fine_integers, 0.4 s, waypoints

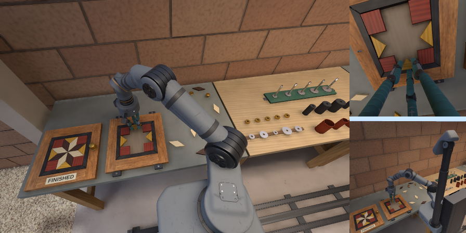R 543 288 47, -1 1 -100, -51 86 1, 29. Base. Head -10 52. Camera 14 156 768, 61 -11 -79, -17 -99 0
54287,28829,4683,8266,-30236,-158,2856,0,0,0,-1730,9080

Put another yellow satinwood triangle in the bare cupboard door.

54285,28800,3872,8660,-30124,-156,2202,1,-7,-1,-1754,9066
